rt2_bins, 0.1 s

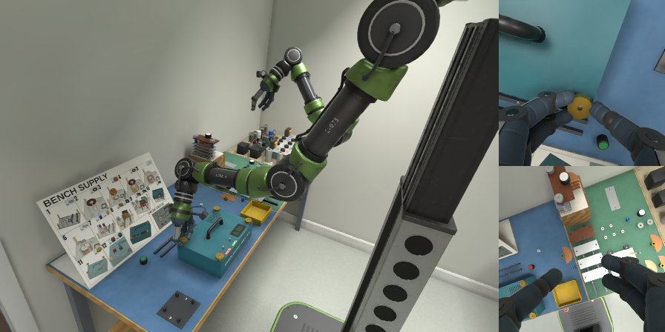R 534 -266 1243, 37 -4 -93, -26 -96 -6, 42, tips 0 -30 145, 12 29 147, -12 29 146. L 539 254 898, 0 -2 -100, -21 98 -2, 16, tips 0 16 145, 12 -16 146, -12 -16 147. Base. Camera 85 817 1556, 35 -82 -46, -90 -43 9

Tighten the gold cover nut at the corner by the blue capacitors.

0 128 128 128 128 128 128 171 128 128 128 128 128 128 128 128 128 129 127 128 128 129 86 253 128 128 128 128 128 128 128 128 128 128 128 128
